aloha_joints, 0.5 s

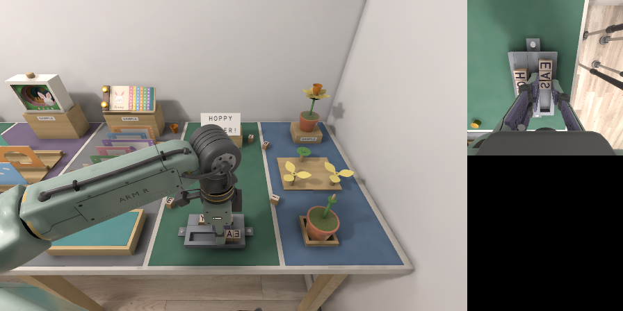R joints -88 99 74 142 -108 -93 27, 502 74 41, 0 0 -100, -99 -13 0, 21. Torso joints 597. Base. Camera 239 11 512, 75 10 -66, 13 -99 0
[-1.534, 1.722, 1.290, 2.477, -1.890, -1.620, 0.472, 0.18, 0.597, 0.000, 0.000, 0.000]

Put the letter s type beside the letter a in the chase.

[-1.529, 1.720, 1.297, 2.480, -1.882, -1.616, 0.464, 0.14, 0.597, 0.000, 0.000, 0.000]
